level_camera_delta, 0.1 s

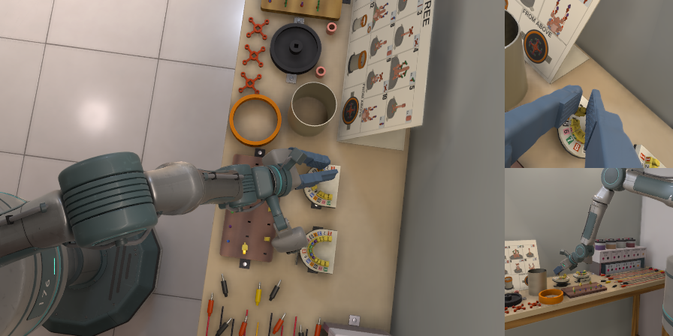R 179 1209 150, 80 57 18, 33 -16 -93, 11. Base. Camera 1301, 1 99 13, 100 -1 0

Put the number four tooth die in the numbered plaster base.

R501507501501497500498 B500500500
